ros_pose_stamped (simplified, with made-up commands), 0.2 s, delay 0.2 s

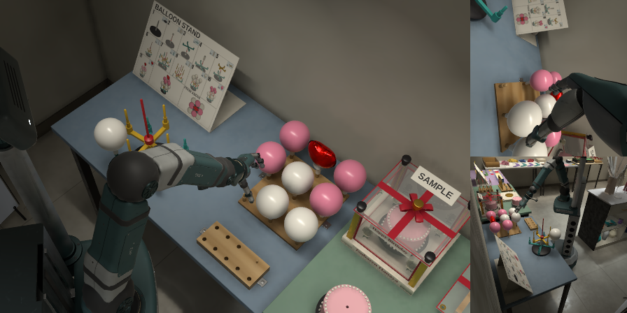R 465 317 239, 39 -16 -91, 37 93 0, 96, tips 15 -12 123, 21 105 124, 4 106 126. Base. Camera 243 -533 1597, 11 57 -82, 98 -18 1
pose: {position: {x: 0.4655, y: 0.3173, z: 0.2386}, orientation: {x: 0.183, y: 0.959, z: -0.041, w: 0.214}}
gripper: {position: 0.0960}
thumb: {thumb_x: 0.0148, thumb_y: -0.0118, thumb_z: 0.1231}
index: {index_x: 0.0208, index_y: 0.1055, index_z: 0.1243}
middle: {middle_x: 0.0041, middle_y: 0.1063, middle_z: 0.1256}
base: {forward: 0.0000, left: 0.0000, turn_left: 0.000}

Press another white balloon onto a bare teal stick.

pose: {position: {x: 0.5174, y: 0.3049, z: 0.1868}, orientation: {x: 0.219, y: 0.952, z: -0.049, w: 0.210}}
thumb: {thumb_x: 0.0150, thumb_y: -0.0119, thumb_z: 0.1234}
index: {index_x: 0.0209, index_y: 0.1052, index_z: 0.1249}
base: {forward: 0.0001, left: 0.0000, turn_left: 0.000}
